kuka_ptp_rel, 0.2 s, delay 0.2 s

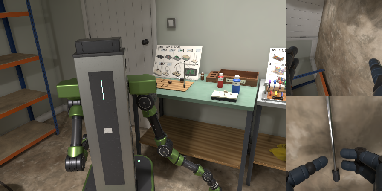R joints 104 12 50 -25 -27 -144, -52 -663 22, 1 2 -100, 52 85 2, 20, tips 0 -19 130, 12 18 130, -12 18 131. L joints 1 -50 137 1 -67 -1, 315 222 302, 87 0 -50, -50 0 -87, 126, tips 0 75 145, 12 -74 147, -12 -74 147. Torso joints 57. Base. Camera -1258 -238 1367, 93 3 -37, 1 -100 -6

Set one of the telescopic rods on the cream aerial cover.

R: PTP_REL {A1 0.23, A2 0.76, A3 -1.67, A4 0.19, A5 0.50, A6 -0.16}
R: GRIP(20.4)
